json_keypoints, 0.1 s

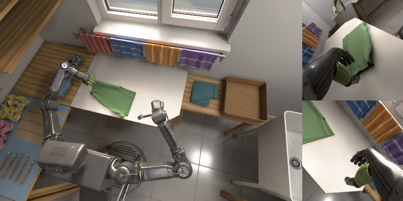R 448 -292 936, 1 1 -100, 94 34 1, 50, tips 15 14 124, 21 79 125, 4 79 125, -12 80 122, -27 82 109. L 564 281 864, -2 -14 -99, 7 99 -14, 46, tips 15 -17 125, 20 -77 125, 4 -77 125, -12 -78 122, -27 -79 109. Base. Camera 139 -409 1887, 36 16 -92, 25 -97 -7
{"right": {"points": [446.8, -293.0, 1056.0, 415.1, -303.5, 935.6, 481.2, -279.9, 936.6], "thumb": [15.0, 14.1, 124.3], "index": [21.1, 79.3, 125.2], "middle": [4.1, 79.3, 125.2], "ring": [-12.5, 80.0, 121.7], "little": [-27.2, 81.6, 108.8]}, "left": {"points": [565.7, 298.1, 982.3, 565.8, 313.7, 858.9, 561.4, 248.8, 868.2], "thumb": [14.8, -16.7, 124.6], "index": [20.5, -77.5, 125.2], "middle": [3.7, -77.2, 125.2], "ring": [-12.4, -77.7, 121.7], "little": [-27.4, -79.1, 108.9]}, "base": [0.0, 0.0, 0.000]}

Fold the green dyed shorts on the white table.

{"right": {"points": [446.7, -293.0, 1056.1, 415.1, -303.5, 935.6, 481.1, -279.9, 936.6], "thumb": [15.1, 14.2, 124.3], "index": [21.2, 80.0, 125.5], "middle": [3.6, 79.9, 125.5], "ring": [-12.0, 79.8, 121.6], "little": [-27.1, 81.7, 108.8]}, "left": {"points": [564.8, 292.9, 976.1, 564.9, 307.0, 852.5, 561.1, 242.0, 862.6], "thumb": [14.7, -16.8, 124.6], "index": [20.4, -77.3, 125.1], "middle": [3.8, -78.1, 125.6], "little": [-27.0, -79.5, 108.7]}}
